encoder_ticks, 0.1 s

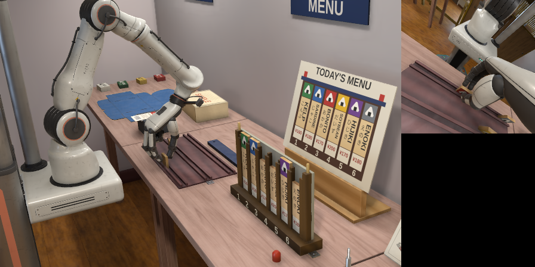R joints -13 21 116 -22 95 159, 386 80 46, 0 0 -100, -100 -2 0, 19, tips 22 47 176, 33 87 177, 9 86 177, -14 57 92, -30 56 83. Torso joints 480. Base. Camera -73 -1465 732, 34 87 -36, 92 -39 -8
1904,2286,3370,1802,3131,3858,19,22,47,176,33,87,177,9,86,177,-14,57,92,-30,56,83,480,0,0,2048

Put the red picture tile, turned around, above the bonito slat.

1905,2285,3372,1804,3128,3857,14,22,49,177,33,85,178,9,83,178,-14,57,94,-30,55,85,480,0,0,2048
